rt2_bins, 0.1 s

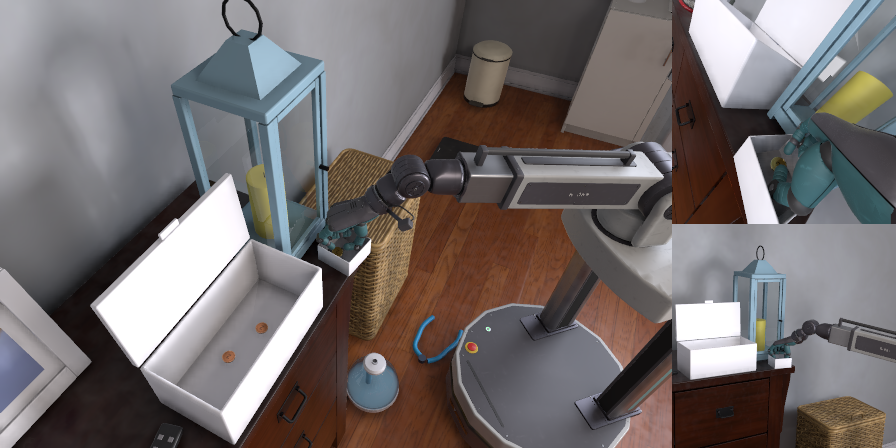R 739 -102 23, 20 2 -98, 96 -18 20, 2, tips 18 31 104, 18 64 105, 7 32 74, -8 29 67, -17 31 59. Camera 948 560 844, -20 -65 -73, -95 30 0

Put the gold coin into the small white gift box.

0 128 128 128 128 128 128 241 128 128 128 128 129 128 128 128 130 128 128 129 128 128 128
